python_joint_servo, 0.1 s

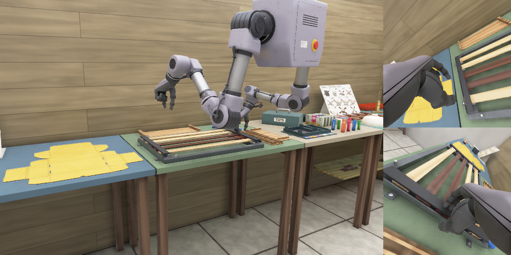R joints 4 15 97 47 -90 -70, 422 -268 61, -1 -5 -100, 26 97 -6, 37, tips 15 21 125, 23 73 125, 5 73 125, -11 40 66, -27 38 59. L joints 1 11 134 9 -97 8, 430 299 260, 0 0 -100, -100 -1 0, 26, tips 15 -18 124, 23 -75 125, 5 -43 74, -11 -40 66, -27 -38 59. Torso joints 732. Base. Camera -633 1119 462, 72 -66 -22, -68 -74 0
right.servo_j([0.073, 0.260, 1.691, 0.826, -1.567, -1.228])
right.gripper.move(0.037)
right.move_thumb(0.015, 0.021, 0.125)
right.move_index(0.023, 0.073, 0.125)
right.move_middle(0.005, 0.073, 0.125)
right.move_ring(-0.011, 0.040, 0.066)
right.move_little(-0.027, 0.038, 0.059)
left.servo_j([0.019, 0.189, 2.334, 0.152, -1.693, 0.137])
left.gripper.move(0.026)
left.move_thumb(0.015, -0.018, 0.124)
left.move_index(0.023, -0.075, 0.125)
left.move_middle(0.005, -0.043, 0.074)
left.move_ring(-0.011, -0.040, 0.066)
left.move_little(-0.027, -0.038, 0.059)
torso.move(0.732)
base.move(0.000, 0.000, 0.000)

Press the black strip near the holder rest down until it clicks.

right.servo_j([0.062, 0.250, 1.656, 0.807, -1.540, -1.257])
right.move_thumb(0.015, 0.020, 0.125)
right.move_index(0.023, 0.072, 0.126)
right.move_ring(-0.012, 0.041, 0.066)
left.servo_j([0.017, 0.191, 2.338, 0.153, -1.695, 0.139])
left.move_thumb(0.014, -0.019, 0.124)
torso.move(0.731)
